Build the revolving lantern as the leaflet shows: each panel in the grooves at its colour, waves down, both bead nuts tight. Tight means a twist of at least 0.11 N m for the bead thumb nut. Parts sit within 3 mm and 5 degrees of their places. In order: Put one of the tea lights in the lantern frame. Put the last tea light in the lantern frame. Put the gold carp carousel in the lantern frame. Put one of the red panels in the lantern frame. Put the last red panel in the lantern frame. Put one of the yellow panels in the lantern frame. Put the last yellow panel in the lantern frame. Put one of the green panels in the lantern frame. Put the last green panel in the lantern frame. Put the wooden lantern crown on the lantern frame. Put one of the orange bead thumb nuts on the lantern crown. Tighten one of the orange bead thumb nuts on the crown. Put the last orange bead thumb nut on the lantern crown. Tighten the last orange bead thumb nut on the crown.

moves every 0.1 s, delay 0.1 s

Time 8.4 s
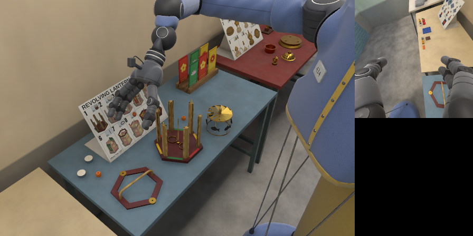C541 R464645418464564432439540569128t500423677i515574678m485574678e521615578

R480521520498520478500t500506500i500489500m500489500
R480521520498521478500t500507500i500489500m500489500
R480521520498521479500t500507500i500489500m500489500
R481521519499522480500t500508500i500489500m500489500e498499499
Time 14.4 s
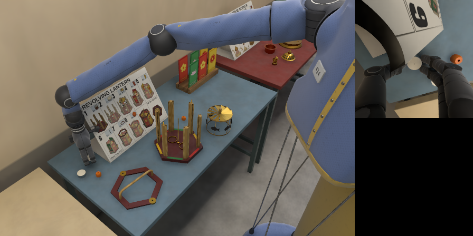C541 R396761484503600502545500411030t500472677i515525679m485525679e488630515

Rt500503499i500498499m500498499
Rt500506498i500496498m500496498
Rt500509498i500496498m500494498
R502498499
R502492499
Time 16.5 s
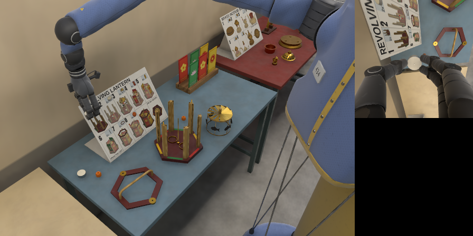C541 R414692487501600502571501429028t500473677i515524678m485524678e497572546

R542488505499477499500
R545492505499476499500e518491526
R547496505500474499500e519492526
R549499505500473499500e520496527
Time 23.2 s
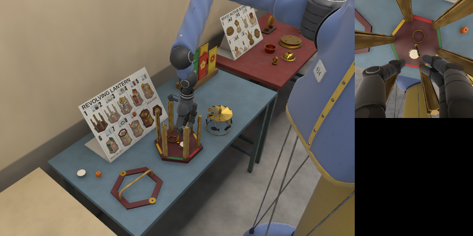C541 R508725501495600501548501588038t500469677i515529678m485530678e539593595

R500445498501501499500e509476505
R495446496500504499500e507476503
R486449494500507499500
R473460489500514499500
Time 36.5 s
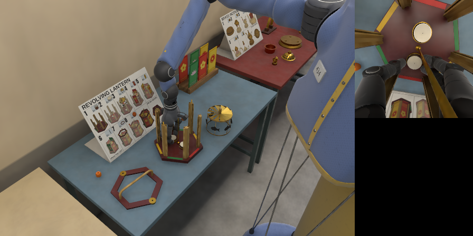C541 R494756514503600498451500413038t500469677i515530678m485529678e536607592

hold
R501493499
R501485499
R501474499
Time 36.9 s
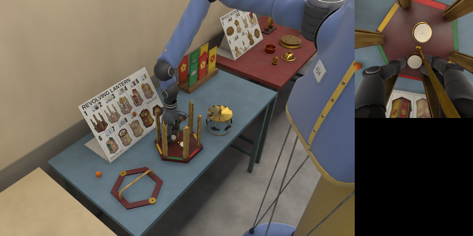C541 R493753514503600498451500413038t500469677i515530678m485529678e537606593

R501464499
R501453499e509479507
R501447499
R501444498
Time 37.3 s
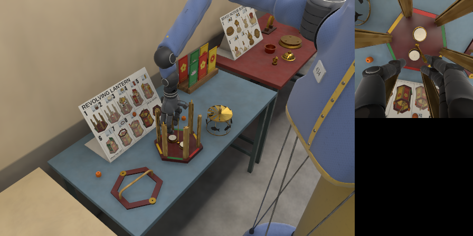C541 R493734514502600498451499413038t500469677i515530678m485529678e542597597

R501444498
R500444498e509478505
R500445498
R501447498
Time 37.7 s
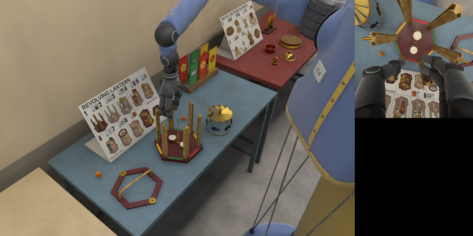C541 R493710514501600498451499413038t500469677i515530678m485529678e548588600

R501452499e508483504
R501463499e504481501
R501475498e501482499
R501487498e499489497
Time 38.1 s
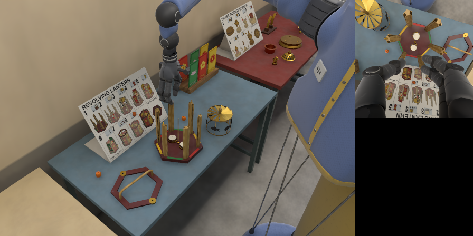C541 R494693514502600498451499413038t500469677i515530678m485529678e550580601

Re500496499
hold
hold
hold
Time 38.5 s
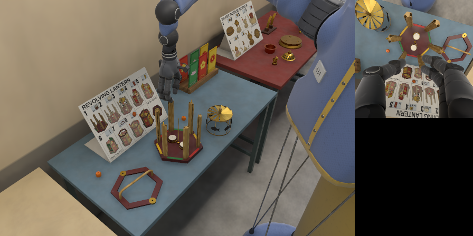C541 R494693514503600498451500413038t500469677i515530678m485529678e550579601

hold
B500500497
B500500490
B500500479
B500500467
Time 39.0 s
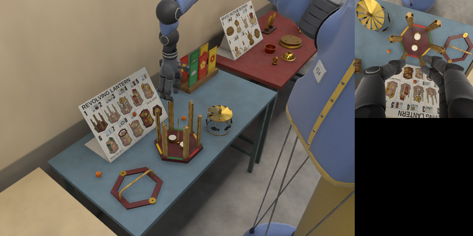C541 R496693517503600499449500414038t500469677i515530678m485529678e556579604

B500500457
B500500449
B500500440
B500501433
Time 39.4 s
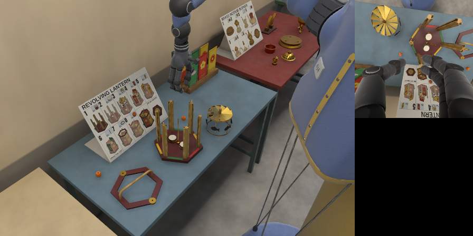C541 R511693537502600498437500422038t500469677i515530678m485529678e585579615

B501501428
B501500425
B500500424
B500500424
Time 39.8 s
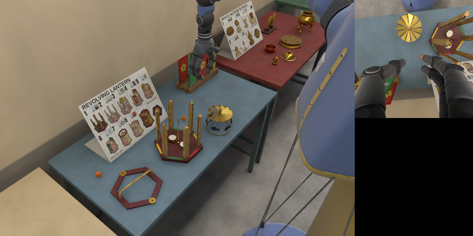C541 R539693563502600497422500438038t500469677i515530678m485529678e630579622

B500500426
B500500429
B500500435
B500500443
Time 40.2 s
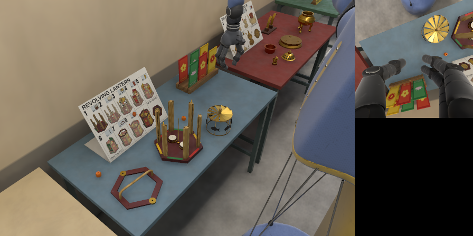C541 R573693583501600497410500457038t500469677i515530678m485529678e673579620

B500500451
B500500461
B500500471
B500500482
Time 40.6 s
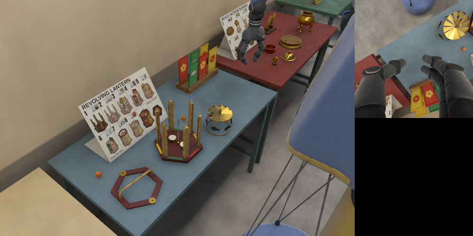C541 R596693590501600497405500470038t500469677i515530678m485529678e698579615

hold
hold
R499499498 B500500500
R496502493500498500500
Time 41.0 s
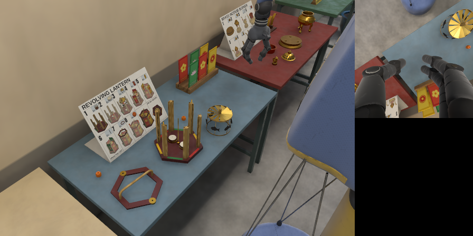C541 R599693591501600497404500472038t500469677i515530678m485529678e700579614

R490506486500496500500t500502500i500499500m500499500
R482511478501493501500
R475516472501490501500
R471518467500488500500i500499500m500499500e457501508
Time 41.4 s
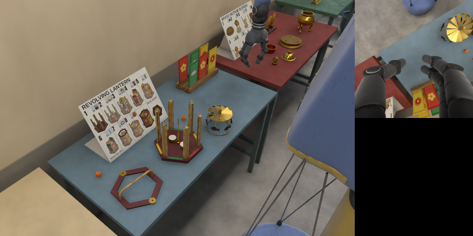C541 R593697585500600498407500464036t500470677i515529678m485528678e688580617

R470519465500488500500t500501500e451502506
R470520465501488501500t500504499i500497499m500497499e450505504
R471520465501488502500t500502500i500497500m500498500e453510502
R471519465500488501500t500503499i500497499m500498499e451511500
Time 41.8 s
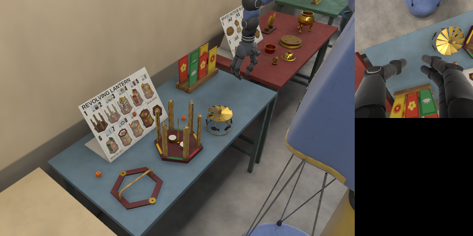C541 R579707570501600499415500447032t500472677i515527678m485527678e663581619

R470520464500488501500t500501500i500498500m500498500e449512498
R469520465500488501500t500503500e450513496
R470520466500488501500t500501500i500499500e451515493
R473518468501489501500t500502500i500499500e455515492
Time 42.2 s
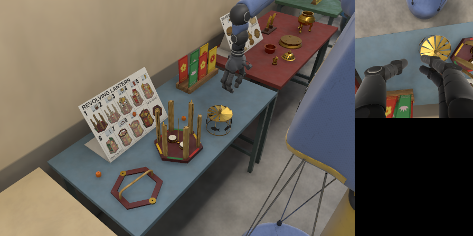C541 R566716555501600499426500432028t500475676i515525678m485525678e637586617

R477515471501490501500t500499500e462514492
R482511478500492501500e472508493
R488508485500495501500t500499500i500501500m500501500e483508495
R492504490500497501500t500503499i500499500m500499500e492505498
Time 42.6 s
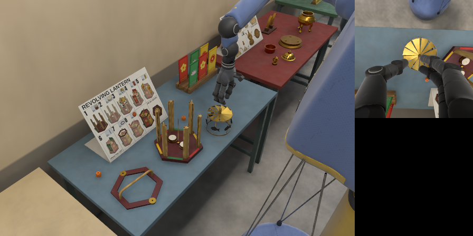C541 R556723544501600500436501423028t500474676i515524678m485525678e622590613

R496502494500498501500t500501500e497505499
R497500495t500502500e499503500
R499501496500499500500t500504499i500496499m500496499
R498498498t500499500i500500501m500500501
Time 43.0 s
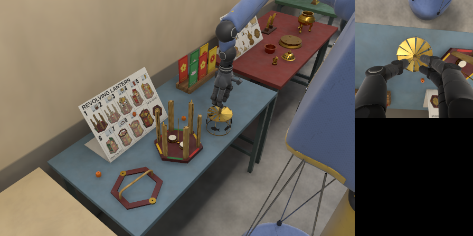C541 R554724542500600500439500421025t500476676i515524678m485524678e620590612

hold
Rt500497501m500501501
hold
hold
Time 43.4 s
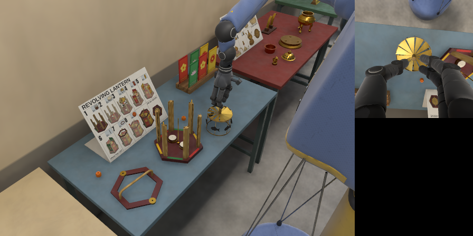C541 R554724542500600500439500421026t500475676i515524679m485524678e620591612

R500506500
R501514501
R501518502
R501518502
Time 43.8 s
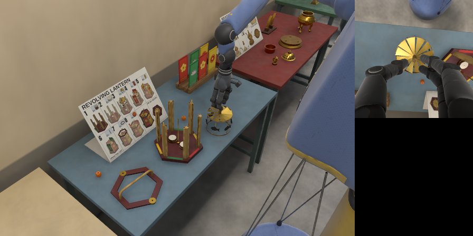C541 R554730543500600500439500421026t500475677i515524679m485524678e620595612

R501516500
R501511499
R501505498
hold
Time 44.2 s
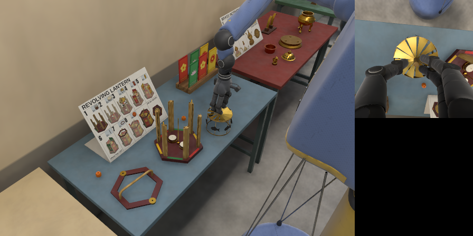C541 R554736543500600500439500421026t500475677i515524679m485524678e620599612

hold
Rt500504500i500495500m500495500
Rt500505500i500494500m500494500
Rt500505500i500494500
Rt500505500i500494500m500494500
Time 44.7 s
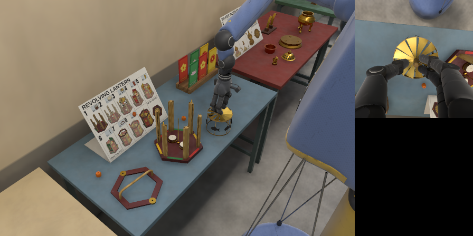C541 R554736543500600500439500421019t500478677i515520679m485519678e620599612

Rt500505500i500494500m500494500
Rt500505500i500494500m500494500
Rt500505500i500493499m500494499
Rt500505500i500493499m500494499
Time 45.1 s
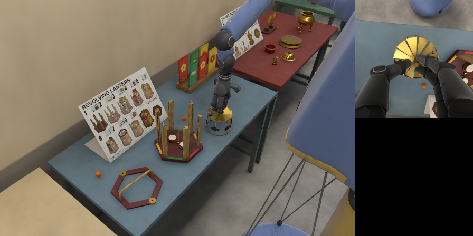C541 R554736543500600500439500421007t500484677i515513679m485513678e620599612

Rt500505500m500494500
Rt500501500i500499500m500499500
Rt500503498i500498499m500498499
R500499499t500506497i500496498m500497498
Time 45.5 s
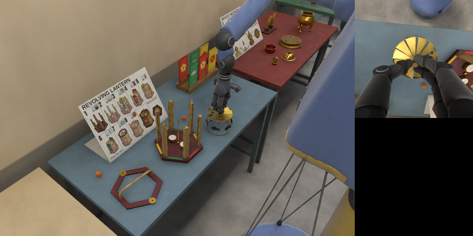C541 R554735543500600500439500421001t500486677i515510678m485510679e620599612

R500497499t500507496i500494497m500495497
R500490499e502492501
R500480499t500507497m500495498e503485501
R500466498t500504499i500498500m500496499
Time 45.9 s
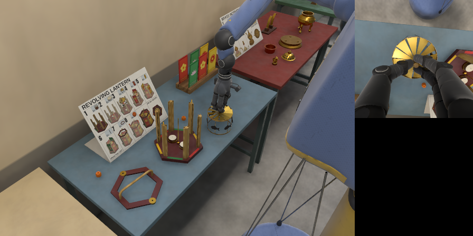C541 R554733543500600500439500421000t500489675i515507677m485509677e620595612

R499455498
R500450498e510469502
R500447499t500505498i500497499m500495498e512465502
R500446499e511465500
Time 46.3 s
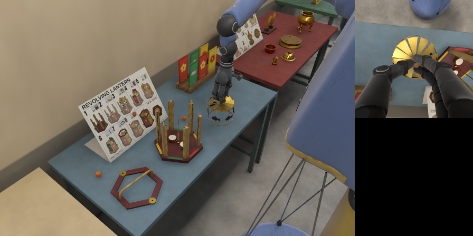C541 R554713543499600500439500421000t500489676i515506677m485510678e624581613

R498446498t500506497i500497498e510466499
R496447496m500494498e507468497
R492447493499499499500t500506498i500497499e503467494
R485450490499498499500i500497499e497467492
